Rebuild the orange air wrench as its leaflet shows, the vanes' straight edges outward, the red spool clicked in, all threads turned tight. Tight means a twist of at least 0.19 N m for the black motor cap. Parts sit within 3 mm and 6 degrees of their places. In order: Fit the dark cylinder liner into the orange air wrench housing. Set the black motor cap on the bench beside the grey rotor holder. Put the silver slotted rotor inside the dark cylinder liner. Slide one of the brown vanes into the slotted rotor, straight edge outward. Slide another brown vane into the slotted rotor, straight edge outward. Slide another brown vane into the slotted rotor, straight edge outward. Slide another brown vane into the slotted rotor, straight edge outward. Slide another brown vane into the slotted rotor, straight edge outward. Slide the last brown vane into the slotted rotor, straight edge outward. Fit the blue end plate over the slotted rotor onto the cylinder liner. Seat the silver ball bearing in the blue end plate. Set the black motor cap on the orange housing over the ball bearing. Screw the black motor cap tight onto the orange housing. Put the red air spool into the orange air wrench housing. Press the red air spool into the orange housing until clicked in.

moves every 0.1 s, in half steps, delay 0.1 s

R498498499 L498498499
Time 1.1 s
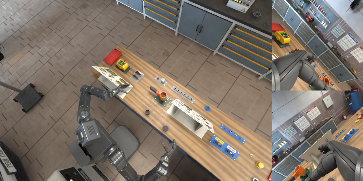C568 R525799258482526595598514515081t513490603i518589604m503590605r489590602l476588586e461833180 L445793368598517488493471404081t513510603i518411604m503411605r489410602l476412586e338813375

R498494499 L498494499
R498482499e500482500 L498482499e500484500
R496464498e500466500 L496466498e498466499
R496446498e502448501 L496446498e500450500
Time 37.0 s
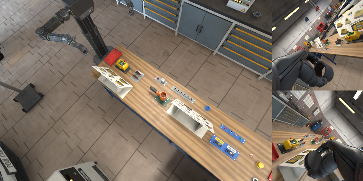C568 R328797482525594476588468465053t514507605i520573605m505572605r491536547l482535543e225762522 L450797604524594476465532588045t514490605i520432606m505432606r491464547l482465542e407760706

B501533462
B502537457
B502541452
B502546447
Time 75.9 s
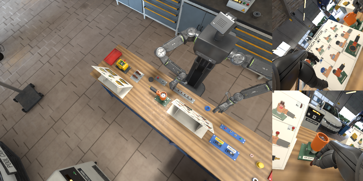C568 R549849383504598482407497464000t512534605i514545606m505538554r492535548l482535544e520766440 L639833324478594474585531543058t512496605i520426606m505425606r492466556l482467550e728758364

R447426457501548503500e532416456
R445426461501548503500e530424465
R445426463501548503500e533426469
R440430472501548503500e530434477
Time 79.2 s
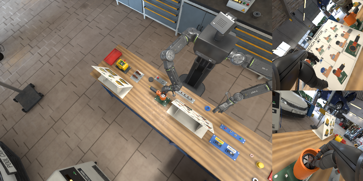C568 R527847373488598485406494534000t512532605i514547606m505538554r492535548l482535544e532757424 L639833324478594474585531543058t512496605i520426606m505425606r492466556l482467550e728758364

R501498503t500494500i499505500m500500501r500500501l500500501
Rt500493500i499506500m500499504l501498502
Rm500500504r500499505l500499502
Rm500499505l501498503
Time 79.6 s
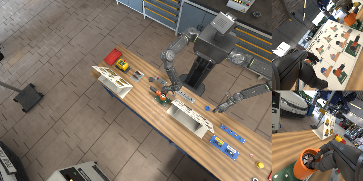C568 R527847373488598485406494534006t512526605i513552606m506537557r492535550l482534546e532757424 L639833324478594474585531543058t512496605i520426606m505425606r492466556l482467550e728758364

Rt501499500m500500504
Rm500499503r500500502l501499502
Rm500500502r500500502
R501496503l500500501
R501480503m500500501l500500501
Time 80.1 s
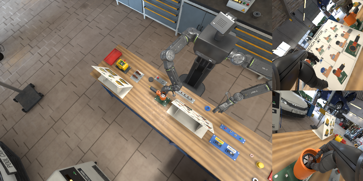C568 R527847373488598485406494534007t513525605i513554606m506536561r492534554l483532548e532757424 L639833324478594474585531543058t512496605i520426606m505425606r492466556l482467550e728758364

R501462503r500500501l500500501e498472506
R502444501500490500500e497452512
R506438499501480498500l500500501
R521444490501468498500
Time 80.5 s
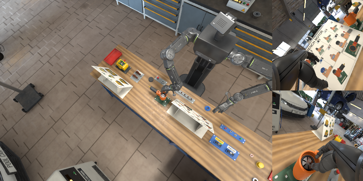C568 R527841373489598485405494531007t513525605i513554606m506536562r492534555l482532549e532751426 L639833324478594474585531543058t512496605i520426606m505425606r492466556l482467550e728758364

R543458483499460497500
R560490485499454497500
R571520494499452497500
R574544508499452497500e500528493
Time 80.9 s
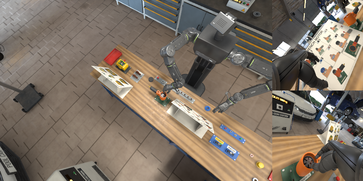C568 R534836370494598483401495510007t513525605i513554606m506536562r492534555l482532550e532747426 L639833324478594474585531543058t512496605i520426606m505425606r492466556l482467550e728758364

R572554519499452497500e491542499
R568556528499452497500e480560508
R566558534499452497500e483558508
R564560540501454496500e484560509
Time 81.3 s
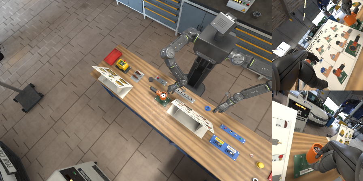C568 R544843372499598482401496486007t513525605i513554606m506536562r492534555l482532550e531752426 L639833324478594474585531543058t512496605i520426606m505425606r492466556l482467550e728759364

R563560542501454496500e480560516
R561558545501452496500e484556516
R560558547499452497500e486562517
R558556550501452498500e482570527
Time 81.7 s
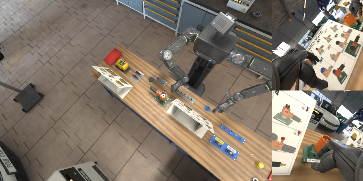C568 R556854379506598484410498457007t513525605i513554606m506536562r492534555l482532550e528764429 L639833324478594474585531543058t512496605i520426606m505425606r492466556l482467550e728758364

R555558551501454498500e477580538
R552556552501454498500e475584548
R547556548499456497500e480582552
R536554540499464497500e487576549
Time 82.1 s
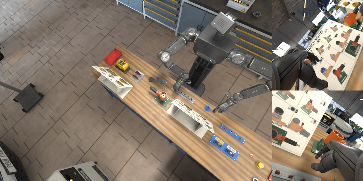C568 R566864387511599487425499434007t513525605i513554606m506536562r492534555l482532550e524777435 L639833324478594474585531543058t512496605i520426606m505425606r492466556l482467550e728758364

R524550528501474498500e493568543
R512546518501484498500e494560542
R506540509e500556536
R501530506
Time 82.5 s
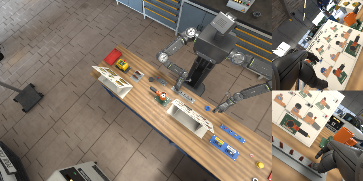C568 R570872391513599489435500424007t513525605i513554606m506536562r492534555l482532550e523788442 L639833324478594474585531543058t512496605i520426606m505425606r492466556l482467550e728758364

hold
hold
hold
hold
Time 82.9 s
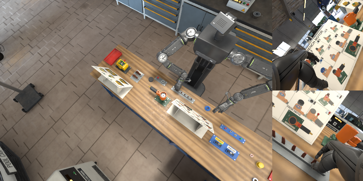C568 R570875391514599489436501423007t513525605i513554606m506536562r492534555l482532550e524791444 L639833324478594474585531543058t512496605i520426606m505425606r492466556l482467550e728758364

Rt500507500i501493500
hold
Rt500507499i501492499
Rt500507499i501493499
R501494503t500503499i500497499
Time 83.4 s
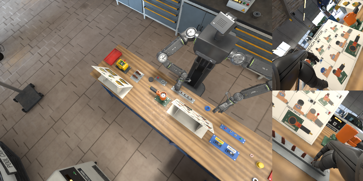C568 R570875391514599489436501423000t513532605i514546606m506536562r492534555l482532550e524790444 L639833324478594474585531543058t512496605i520426606m505425606r492466556l482467550e728758364

R501484503t500506498i501493498m500500499r500500499l500501499
R499474502t501507497i502492496m500500497r500500497l501500498
R499468502t501508497
R493456500499502502500i501492497m500500497l501500498
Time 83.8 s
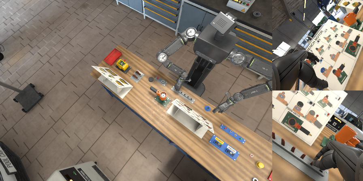C568 R570872391513599489435500424000t513533604i515544605m506536560r492534553l483532548e523789444 L639833324478594474585531543058t512496605i520426606m505425606r492466556l482467550e728758364

R483440493497504501500m500500497r500500498l500500498e482458505
R465420484497506501500t501507498r500500498l500500498e478440507
R446406473497508501500e473426516
R431400463498510503500m500500498r500500498l500501498e472420520
